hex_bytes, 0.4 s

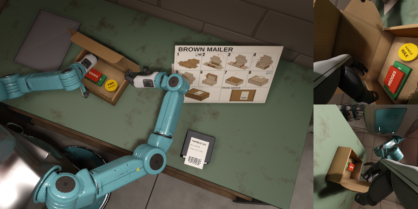R -69 1172 486, -28 64 72, -95 -6 -31, 46, tips 15 16 124, 21 77 125, 4 77 125. L -294 1230 544, -33 89 31, -64 4 -77, 60, tips 15 -9 124, 21 -84 126, 4 -84 125. Base. Camera 2173, 0 96 29, 100 0 0

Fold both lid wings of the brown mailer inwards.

8008008008008008008468008008008008008008008008006748B2832BED74CD2F7037FF7E580080181C8008018147F9800800800
